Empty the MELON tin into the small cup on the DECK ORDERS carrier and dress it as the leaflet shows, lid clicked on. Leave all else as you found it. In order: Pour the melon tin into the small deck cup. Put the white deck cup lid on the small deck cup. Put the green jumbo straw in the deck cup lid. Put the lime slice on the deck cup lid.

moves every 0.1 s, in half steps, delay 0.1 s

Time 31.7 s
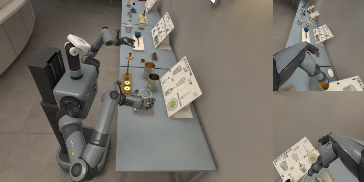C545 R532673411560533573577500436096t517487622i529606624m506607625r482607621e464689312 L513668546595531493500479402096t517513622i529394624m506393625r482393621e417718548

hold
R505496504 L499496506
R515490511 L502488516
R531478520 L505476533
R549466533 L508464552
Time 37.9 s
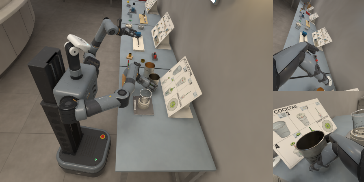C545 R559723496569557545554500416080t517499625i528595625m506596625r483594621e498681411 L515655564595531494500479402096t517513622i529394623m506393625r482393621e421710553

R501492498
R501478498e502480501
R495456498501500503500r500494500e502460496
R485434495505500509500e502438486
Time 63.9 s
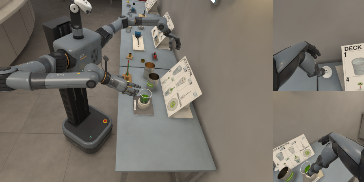C545 R508652413555557561574500433096t517487622i529604624m506607625r482607621e378627377 L602677558518590461405506470050t517487624i527420625m506419625r484419621e487651603

L533576489517512505500e537482475
L532574492518510504500e539510476
L533578489518512504500
L534584487519514506500
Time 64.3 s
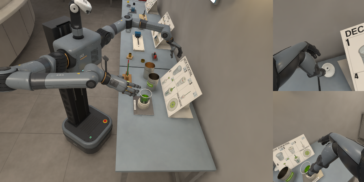C545 R508652413555557561574500433096t517487622i529604624m506607625r482607621e378627377 L608694557511596473402505479052t517487624i527420625m506419625r484419621e495647598

L536588483519514506500
L534590482521514507500
L530582482519514506500
L524566486515512505500
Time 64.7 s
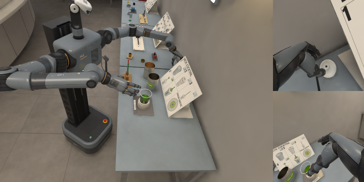C545 R508652413555558561574500433096t517487622i529604624m506607625r482607621e378627377 L615713555503599486401501490052t517488624i527420625m506419625r484419621e505661590

L517542492510506502500
L509522495506502501500
hold
L500502500
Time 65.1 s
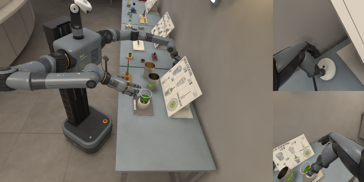C545 R508652413555558561574500433096t517487622i529604624m506607625r482607621e378627377 L618722554500600493400499494052t517488624i527420625m506419625r484419621e511666584

L500500500
L499500502
hold
hold
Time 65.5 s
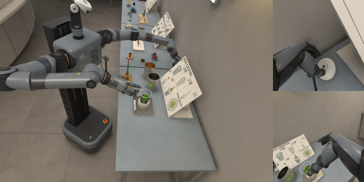C545 R508652413555557561574500433096t517487622i529604624m506607625r482607621e378627377 L618722554500600493400500494052t517488624i527420625m506419625r484419621e511666584

L501500498
hold
L500502500t500497500i500503500m500503500r500503500
L499512502t500494500m500502500
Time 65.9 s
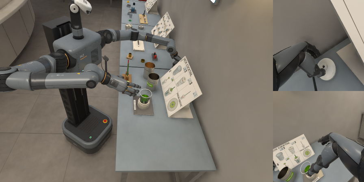C545 R508652413555557561574500433096t517487622i529604624m506607625r482607621e378627377 L618722554500600493400500494051t517487624i527420625m506419625r484419621e511667584

L496522505t501483498i499509499m500505499r500503500
L496532505t500497500i500502500m500501500
L498534504t500504500i500499500m500501500
L499532502
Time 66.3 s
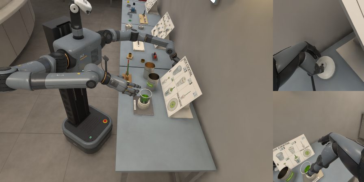C545 R508652413555557561574500433096t517487622i529604624m506607625r482607621e378627377 L618727555500600493400500494037t517478623i526425624m506423624r485422621e510668584

L498528499t500498500i500504500m500503500r500503500
L499522497t500489500i499510500m500509500r501509500
L501516498t500489500i499512500m500512500r501512500
L500508500t500497500i500501500m500505500r501507500
